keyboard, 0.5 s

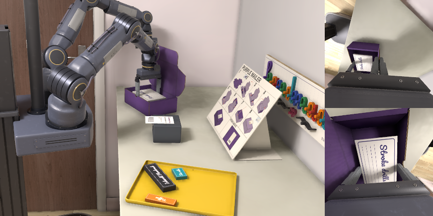R -45 592 1808, 0 100 0, -84 0 -54, 105. L -53 480 1976, 13 97 -22, 83 2 55, 2. Base. Camera 1518, 1 35 94, 100 -4 0

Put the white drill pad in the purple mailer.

R> f51 w3 x3
